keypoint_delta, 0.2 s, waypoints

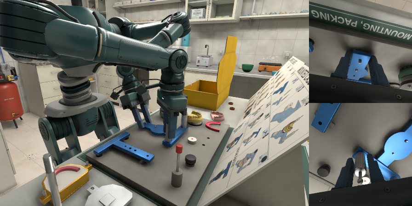R 49 253 462, 0 100 0, -30 0 95, 27. L -31 284 580, 35 91 -23, 55 0 83, 36. Base. Camera 317, 1 33 94, 100 -2 0

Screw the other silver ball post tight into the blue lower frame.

R500500500501499500500499500 L500500500497500495504500505 B500500500
